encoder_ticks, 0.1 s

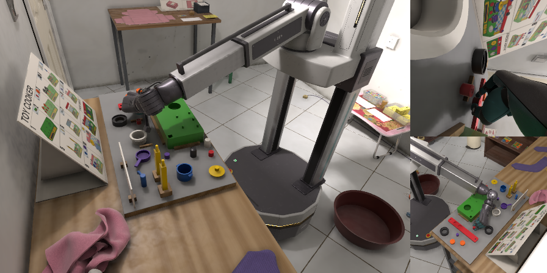R joints 0 75 242 -60 -85 42, 718 -178 871, -56 -52 -64, 68 -74 1, 0, tips 15 35 121, 15 67 123, 7 32 70, -8 29 65, -17 31 57. Torso joints 695. Base. Camera 1080 712 1473, -49 -62 -61, -81 59 4
2047,2902,242,1367,1084,2521,0,15,35,121,15,67,123,7,32,70,-8,29,65,-17,31,57,695,0,0,2048

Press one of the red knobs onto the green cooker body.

2043,2913,243,1369,1075,2514,5,15,31,121,15,70,123,7,32,70,-8,29,66,-17,31,57,695,0,0,2048
